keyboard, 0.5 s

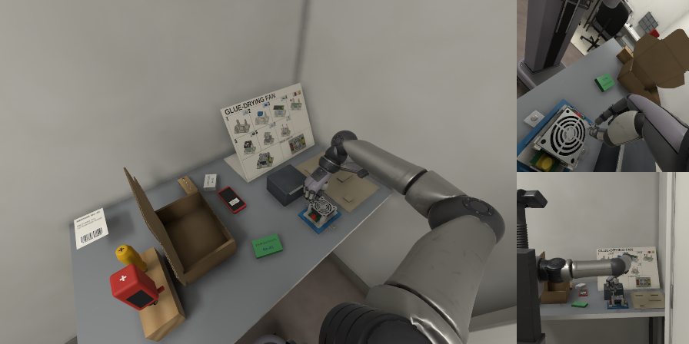R 182 508 393, 11 99 0, -86 9 -49, 0, tips 12 30 104, 14 48 105, 5 36 62, -8 34 55. Base. Head -27 44. Camera 593, 0 70 72, 100 0 0

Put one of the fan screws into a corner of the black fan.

> a2 f1 w1 x1
